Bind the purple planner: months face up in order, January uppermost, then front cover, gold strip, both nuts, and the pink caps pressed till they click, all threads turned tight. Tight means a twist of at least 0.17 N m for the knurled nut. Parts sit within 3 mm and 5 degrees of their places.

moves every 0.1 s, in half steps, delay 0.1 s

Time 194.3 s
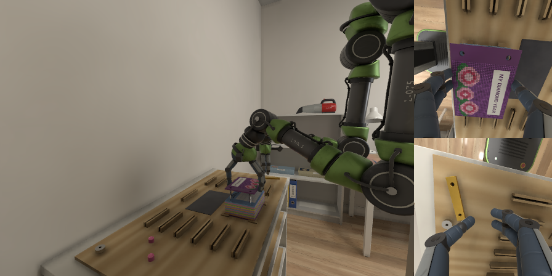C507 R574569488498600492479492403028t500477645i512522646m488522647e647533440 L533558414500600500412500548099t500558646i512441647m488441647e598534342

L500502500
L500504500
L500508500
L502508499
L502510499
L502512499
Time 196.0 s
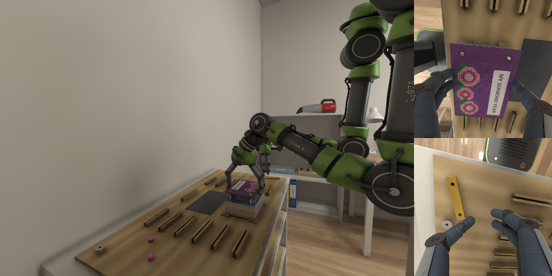C507 R574569488498600492479492403028t500477645i512522646m488522647e647533440 L533561414500600500412500548099t500558646i512441647m488441647e599534341

R527500530 L502534499
R539498542502498499500 L502534499t500486501i500513501m500511501
R542498549 L502524499t500495501i500504501m500504501
R541498547 L502510499t500501500i500499500m500499500
R531500534 L501488497t500502500i500498500m500498500
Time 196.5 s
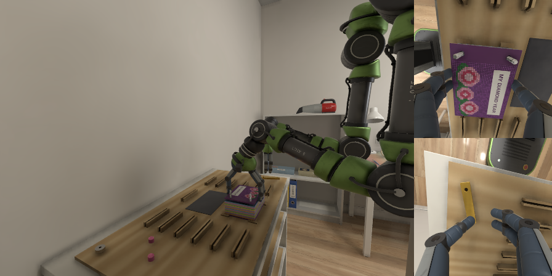C507 R580569494499600492479492402028t500477645i512522646m488522647e649534440 L533568414500600500412500548100t500558646i512441647m488441647e600534340

R520500519 L500466496500498500500t500503500i500497500m500497500
R510500508 L494438487500494500500t500504500i500496500m500496500
L485420472500490500500t500496500i500504500m500503500
R502498499500498500500 L466436441500478500500t500489500i500511500m500511500
L448464410500466500500
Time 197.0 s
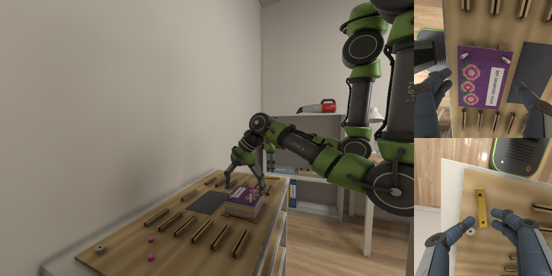C507 R584569499499600492480492402028t500477645i512522646m488522647e650534439 L532559413500600500411500545107t500562646i512438647m488437647e599534341

L437490386500456500500t500489500i500511500m500511500
L432496380498454501500t500489500i500511500m500511500
L432498380498452501500t500489500i500511500m500511500
L432498380498452501500t500489500i500512500m500511500
L432500380498452501500t500488500i500512500m500511500
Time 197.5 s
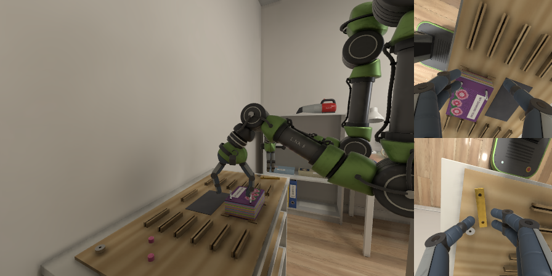C507 R584569499499600492480492402028t500477645i512522646m488522647e650534439 L519555391501600500401500517072t500544646i512455647m488455647e600534341

L432500380498454501500t500488500i500512500m500512500
L431498378498454501500t500488500i500512500m500512500
L432498380498454501500t500494500i500510500m500511500
L439498391498458501500t500495500i500506500m500506500
L449498409498464501500t500496499i500502499m500503499
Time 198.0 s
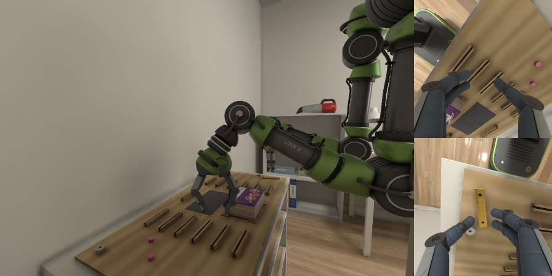C507 R584569499499600492480492402028t500477645i512522646m488522647e650534439 L504555365501600501402501482039t500527646i512472647m488471647e596533342

L467500438498476501500t500489497i500507498m500507498
L482500466498486501500t500499500i500501500m500502500
L494500487
Lt500505501
hold
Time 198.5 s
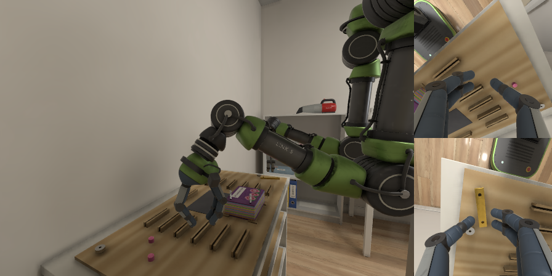C507 R584569499499600492480492402028t500477645i512522646m488522647e650534439 L497555352501600500406501465029t500523645i512477646m488477647e591533343

hold
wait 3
R502510499
R502522499
R502538499
R500546500
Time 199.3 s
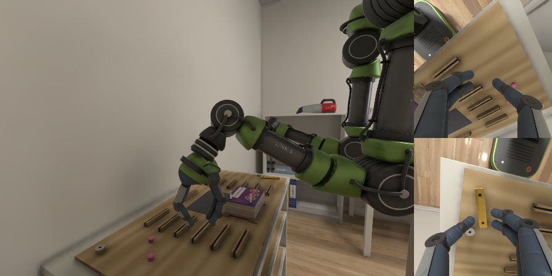C507 R584570499499600492480492402028t500477645i512522646m488522647e650534439 L497555352501600500406501465032t500525645i512476647m488476647e591533343

R500544500
R500534500t500503500i500496500m500496500
R502522499t500504500i500495500m500495500
R502512499m500495500
Rt500504500i500495500m500495500
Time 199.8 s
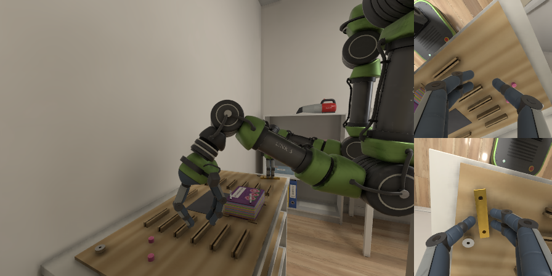C507 R584579499499600492480492402023t500479645i512520646m488519647e652534438 L497555352501600500406501465032t500525645i512476647m488476647e591533343

Rt500504500i500495500m500495500
Rt500504500i500495500m500495500
Rt500499500i500499500m500499500
Rt500505498i500497498m500496498
hold
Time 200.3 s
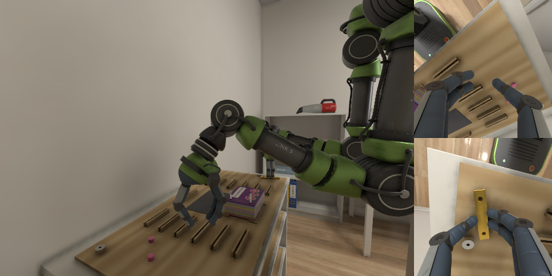C507 R584579499499600492480492402016t500482646i512515647m488515647e652534438 L497555352501600500406501465032t500525645i512476647m488476647e591533343

R502498499t500507498i500496499m500495498
Rm500496499
R502496499
Rt500504499
R502498499m500497499
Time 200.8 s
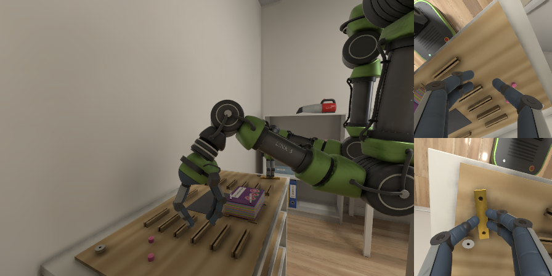C507 R584579499499600492480492402009t500486644i512512646m488512646e652534438 L497555352501600500406501465032t500525645i512476647m488476647e591533343

Rt500503499i500497499m500497499
R502498499t500504499i500497499m500496499
Rt500504499i500496499m500496499
R502498499t500504499m500496499
R502494499t500504498i500496498m500495498
R502482499t500505498i500495498
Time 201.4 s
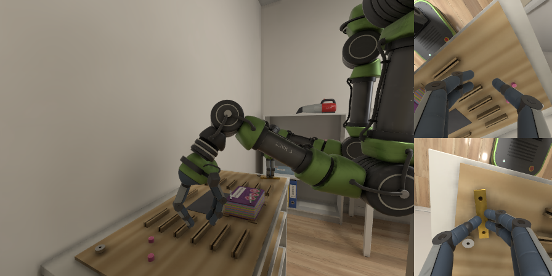C507 R584578499499600492480492402004t500489644i512511646m488510646e652534438 L497555352501600500406501465032t500525645i512476647m488476647e591533343

R500468500t500506498m500494498
R500458500t500507497i500494497
R500458500m500493497
R502470499t500509496i500493497m500492497
Ri500492497
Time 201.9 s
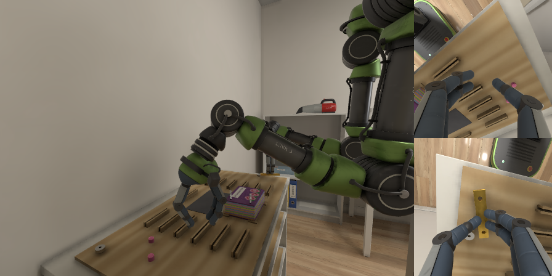C507 R584572499499600492480492402004t500489644i512510645m488510646e651534439 L497555352501600500406501465032t500525645i512476647m488476647e591533343

Rt500510495m500491496
Rt500511495i500491496m500490496
Ri500490496
hold
hold
R502496499 L502496499
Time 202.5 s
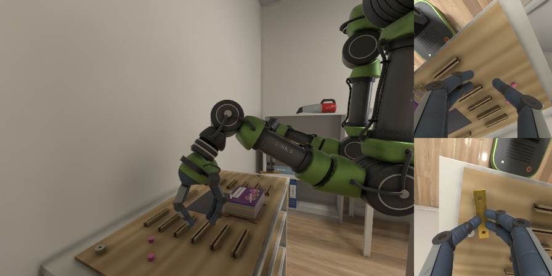C507 R584570499499600492480492402004t500489644i512510646m488510646e650534439 L497555352501600500406501465032t500525645i512476647m488476647e591533343

R502486499e500488500 L502486499e500488500
R502472499e500472500 L502472499e500472500
R502456499e500456500 L502456499e500456500
R502444499e498450501 L502442499e498448501
R502434499e496448502 L502434499e494446501
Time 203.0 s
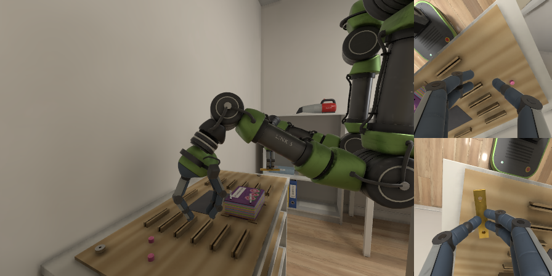C507 R584565499499600492480492402004t500489644i512510646m488510646e650530439 L497550352501600500406501465032t500525645i512476647m488476647e591529343

R502438499e496448502 L502436499e496448500
R502442499e498448501 L502444499e498448501
R502448499e498448501 L502448499e500448500
R502448499e498448501 L502448499e500448500
R502448499e498448501 L502448499e500448500
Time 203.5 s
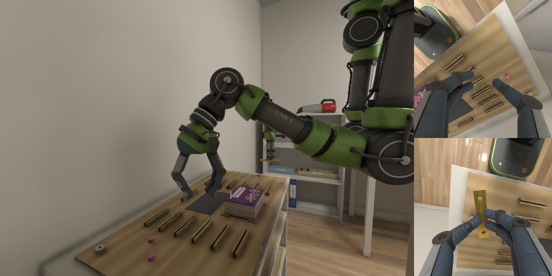C507 R584553499499600492480492402004t500489644i512510646m488510646e650518439 L497537352501600500406501465032t500525645i512476647m488476647e590518343

R502448499e500448500 L502448499e500448500
R502448499e500448500 L502448499e500448500
R502448499e500448500 L502448499e500448500
R502446499e498448501 L502446499e500448500
R502448499e500448500 L502448499e500448500
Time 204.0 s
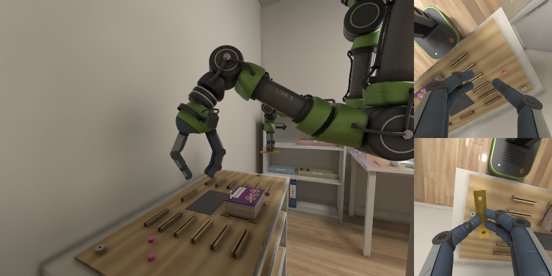C507 R584541499499600492480492402004t500489644i512510646m488510646e650507439 L497526352501600500406501465032t500525645i512476647m488476647e590507343

R502454499e500448500 L502454499e502448499
R502466499e502454499 L502466499e506454499
hold
hold
hold
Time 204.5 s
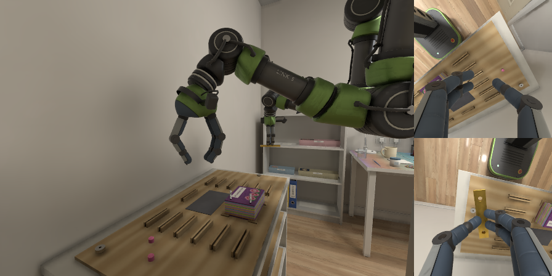C507 R584534499499600492480492402004t500489644i512510646m488510646e650497439 L497518352501600500406501465032t500525645i512476647m488476647e591497343

hold
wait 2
R491502489500502500500
R476508476
R449518455500506500500
R427526437500508500500
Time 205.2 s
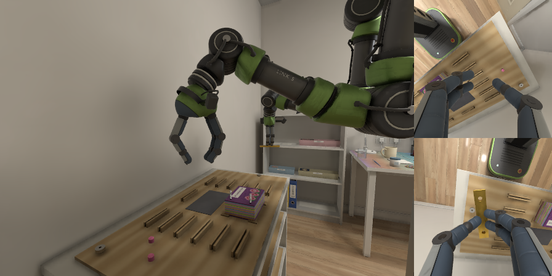C507 R582535498499600492480492402004t500489644i512510646m488510646e650497439 L497518352501600500406501465032t500525645i512476647m488476647e591497343

R409532421500508500500
R401536413500508500500
R399536410499510503500
R399538410499510503500
R401536409499510503500
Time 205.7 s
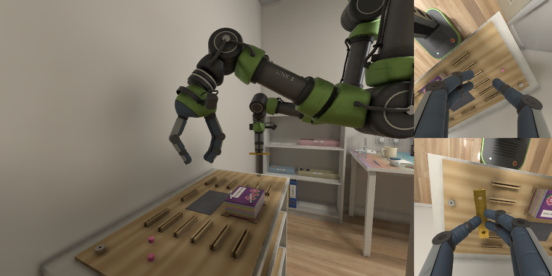C507 R563542482499600493474493404004t500489644i512510646m488510646e641496442 L496518352501600500406501465032t500525645i512476647m488476647e591497343

R402534406498510501500
R409530398498510501500
R417526391498510501500
R430520380498510501500
R443514375500510500500
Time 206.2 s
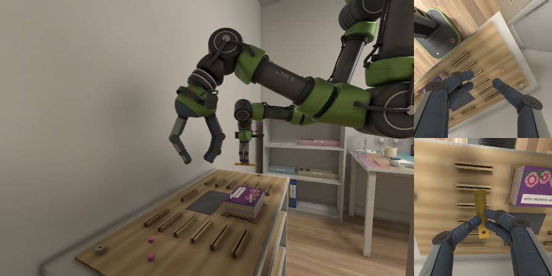C507 R542549461498600493467492406004t500489644i512510646m488510646e624493441 L496518352501600500406501465032t500525645i512476647m488476647e591497343

R457506368500510500500
R466502364498510501500
R472498361498510501500
R474498362498510501500
R474498362498510501500
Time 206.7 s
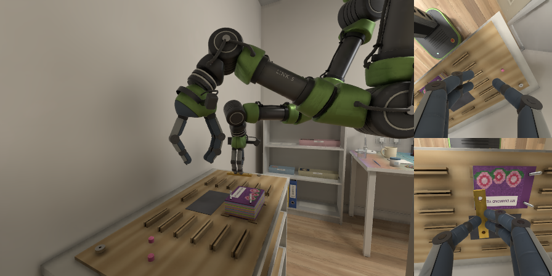C507 R532552432497600493459493409004t500489644i512510646m488510646e612488433 L496518352501600500406501465032t500525645i512476647m488476647e591497343

R475498364498510501500
R478498376498508501500
R484498397498508501500
R492500433
R497504469
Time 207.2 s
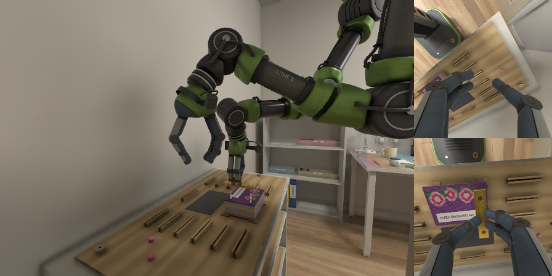C507 R526552404497600493453492412004t500489644i512510646m488510646e601480421 L496518352501600500406501465032t500525645i512476647m488476647e591497343

hold
hold
hold
hold
hold
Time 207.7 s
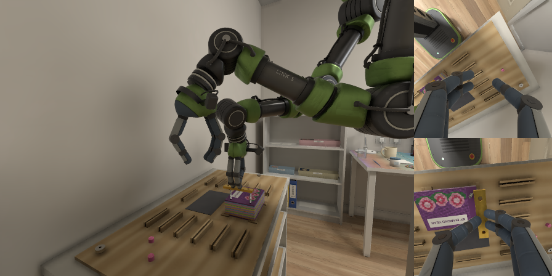C507 R525552400496600493452492413004t500489644i512510646m488510646e599478419 L496518352501600500406501465032t500525645i512476647m488476647e591497343

hold
hold
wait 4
R503498503
hold
hold
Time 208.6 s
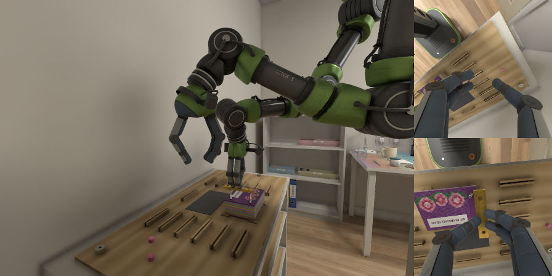C507 R525552400496600493452492412004t500489644i512510646m488510646e599478419 L496518352501600500406501465032t500525645i512476647m488476647e591497343

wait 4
R509500509503500501500
R515504518
R518510520
R515512519503498501500
R512512512
